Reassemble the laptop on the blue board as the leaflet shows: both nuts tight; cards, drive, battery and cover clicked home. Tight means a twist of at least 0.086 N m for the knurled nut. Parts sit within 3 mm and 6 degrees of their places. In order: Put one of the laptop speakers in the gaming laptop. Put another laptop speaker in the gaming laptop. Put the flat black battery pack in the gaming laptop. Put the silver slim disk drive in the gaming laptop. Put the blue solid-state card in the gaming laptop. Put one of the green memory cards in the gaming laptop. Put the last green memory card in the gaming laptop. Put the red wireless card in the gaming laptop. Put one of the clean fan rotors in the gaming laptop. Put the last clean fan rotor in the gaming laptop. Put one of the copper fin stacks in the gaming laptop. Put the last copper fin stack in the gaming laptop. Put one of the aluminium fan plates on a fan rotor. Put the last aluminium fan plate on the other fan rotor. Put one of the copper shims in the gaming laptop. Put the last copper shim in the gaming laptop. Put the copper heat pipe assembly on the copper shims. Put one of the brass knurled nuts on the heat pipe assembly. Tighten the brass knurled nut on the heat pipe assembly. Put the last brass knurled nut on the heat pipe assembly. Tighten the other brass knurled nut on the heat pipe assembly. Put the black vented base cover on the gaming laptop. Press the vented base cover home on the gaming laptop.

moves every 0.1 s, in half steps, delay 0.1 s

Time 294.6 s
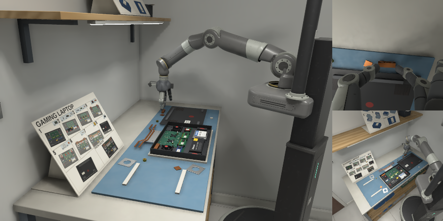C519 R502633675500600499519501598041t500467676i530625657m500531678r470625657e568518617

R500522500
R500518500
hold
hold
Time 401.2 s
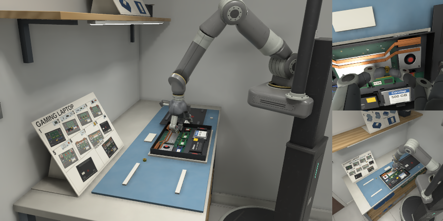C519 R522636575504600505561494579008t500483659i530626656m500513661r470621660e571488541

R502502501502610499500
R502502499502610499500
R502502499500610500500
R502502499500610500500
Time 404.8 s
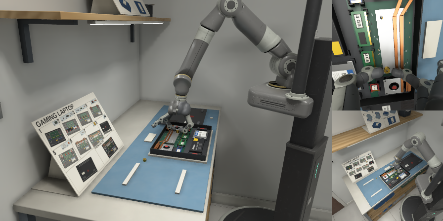C519 R521636575493600502402493516018t500478658i530625657m500519661r470620661e573480571

R500498500499390498500r500503497
R502500499499388498500
R502502499498388501500r500503497
R502500499498390501500r500503497
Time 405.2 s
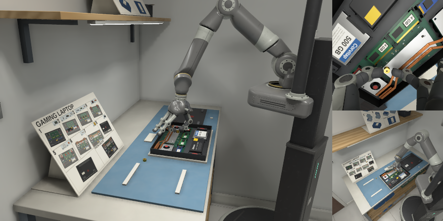C519 R521636574494600496424493435018t500478658i530625657m500519661r470619662e575482587

R502500499500392500500r500503497
R500500500500392500500r500503497
R502502501499394498500r500503497
R502500501499394498500
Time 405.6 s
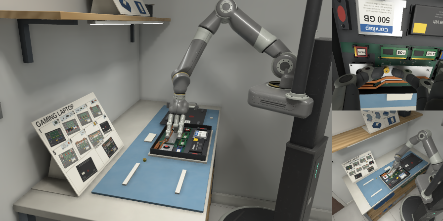C519 R522636574501600493508493401018t500478658i530625657m500519661r470616665e576487600

R502500501500394500500r500505496
R501500502500394500500r500506495
R501502502500394500500
R500500500500394500500r500505496
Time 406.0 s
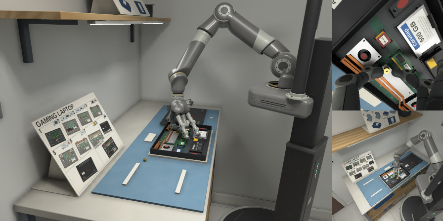C519 R522636575505600495571493430018t500478658i530625657m500519661r470619662e576492607

R502500499500404500500r500505496
R502500499500420500500
R501500502500448500500r500503497
R501500502500478500500r500503497
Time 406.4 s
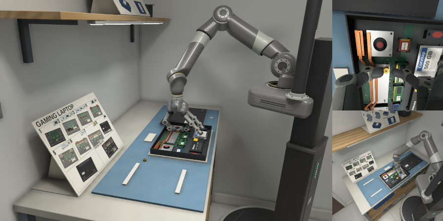C519 R522636575507600499598493483018t500478658i530625657m500519661r470622659e575494610

R500500500
Rr500504496
Rt500501500m500498499r500503497
Rt500505500m500494499
hold
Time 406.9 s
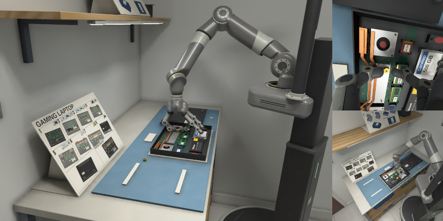C519 R522636575507600499599493485015t500479658i530625657m500518660r470621660e575494610

Rm500495500
Rt500499500m500495501
R502500499m500495500
Rt500503498i500499501m500496498r500503497
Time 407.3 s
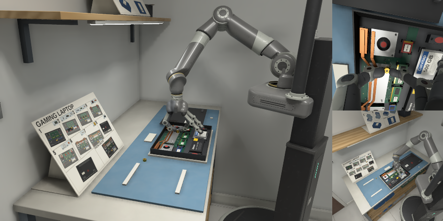C519 R522636575507600499599493485009t500480658i530625657m500512661r470621660e575494610

Ri500497503r500502498
Rt500506498i500495504m500496497r500501499
Ri500495504m500495497
Ri500495504m500493497r500501499
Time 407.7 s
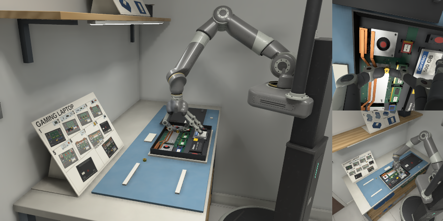C519 R522636575507600499599493485009t500481658i530620661m500513660r470619662e575494610

Rm500492496
Rt500506497i500497502
Ri500498502m500491495r500502498
hold
Rt500507496i500498502m500489494r500502498
hold
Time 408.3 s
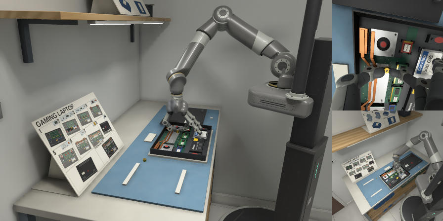C519 R522636575507600499599493485009t500481658i530616664m500513660r470615665e575494610

Rt500508496i500499501m500488493r500503497
hold
Rt500509495m500486492r500504497
Ri500501499
Rt500510495i500502498m500485491
hold
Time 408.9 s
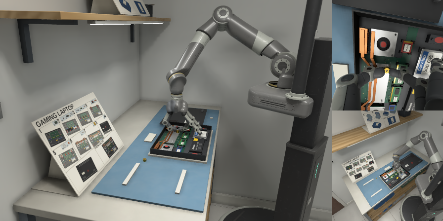C519 R522636575507600499599493485009t500481658i530616664m500513660r470617663e575494610

Rt500511494i500498501m500483490r500500499
Ri500496503r500499500
Rt500512494i500495504m500482489r500499500
Rt500512493i500495503m500481488r500494504
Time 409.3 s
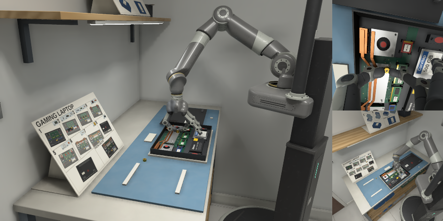C519 R522636575507600499599493485008t500481658i530613666m500513660r470616663e575494610

hold
Rt500513493m500480487r500494504
hold
Rt500514492i500499501m500479486r500498502
hold
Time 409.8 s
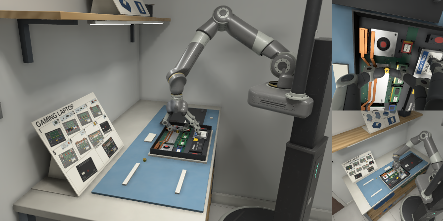C519 R522636575507600499599493485008t500481658i530610668m500513660r470610668e575494609

Rt500515492i500498501m500477485r500498501
hold
Rt500516491i500498501m500476484
Rm500475483r500499501
hold
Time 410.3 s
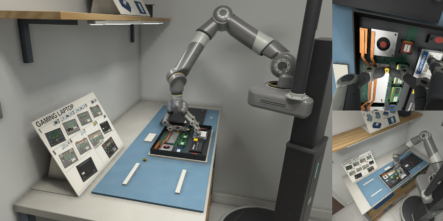C519 R522636575507600499599493485008t500482658i530607670m500513661r470606670e575494610

Rt500517490i500499501m500474482r500498501
Ri500498501m500473481r500498501
hold
Rt500518489i500498501m500472480r500499501
hold
Rt500519488i500499501m500471478r500498501
hold
Rt500520488i500498501m500470477r500498501
hold
Rt500520487i500498501m500469476r500499501
Rt500521487m500468475r500499501
hold
Rt500522486i500498501m500467474r500498501
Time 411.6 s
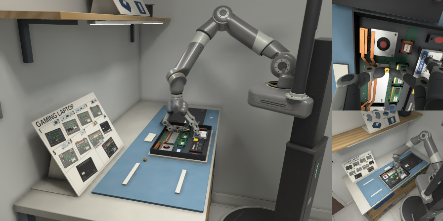C519 R522636575507600499599493485008t500482659i530602672m500513661r470603673e575494610

Ri500502499m500467473r500503498
Ri500516490r500517488
Ri500521485r500523483
Ri500520486r500520485
Ri500512490
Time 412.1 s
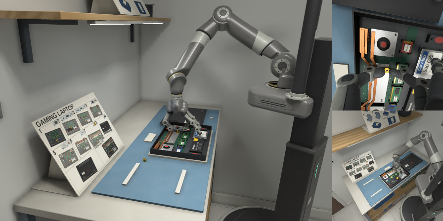C519 R522636575507600499599493485008t500482659i530620660m500513661r470622659e575494610

hold
hold
hold
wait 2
R502500499500532500500
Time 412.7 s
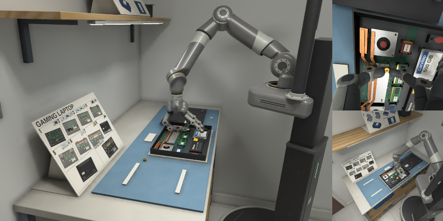C519 R522636575507600499599493485008t500482659i530626655m500513661r470626655e575494609

R501500498500564500500
R501502498500586500500
R501502498500598500500
R501500498500604500500
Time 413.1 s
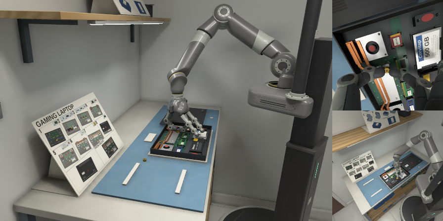C519 R522636575504600495572494431008t500482659i530626655m500513661r470626655e576491607

R501502498500604500500
R499502498498604501500
R499502498498604501500
R499502498499606498500
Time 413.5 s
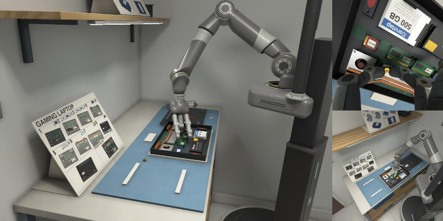C519 R522636574499600493499493400008t500482659i530626655m500513661r470626655e576487600

R499502498499608498500
R499502498500608500500
R499502498500608500500e495480433
R500502500500608500500
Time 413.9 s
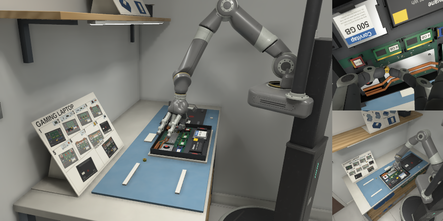C519 R521636574495600496425493434008t500482659i530626655m500513661r470626655e575482588

R500502500501608502500
R500502500501610502500
R500502500500610500500
R500500500500608500500
